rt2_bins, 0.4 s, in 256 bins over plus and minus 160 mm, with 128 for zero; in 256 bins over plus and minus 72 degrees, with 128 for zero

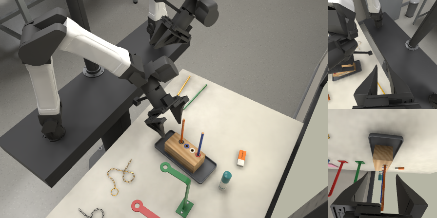R 382 -81 108, 73 -12 -67, 16 99 -1, 75. L 213 73 280, -28 -62 -74, -91 42 0, 28. Camera 636 -504 829, -34 52 -78, 83 56 1

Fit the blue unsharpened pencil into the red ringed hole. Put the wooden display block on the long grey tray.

0 125 128 134 128 128 128 1 128 128 128 128 128 128 161
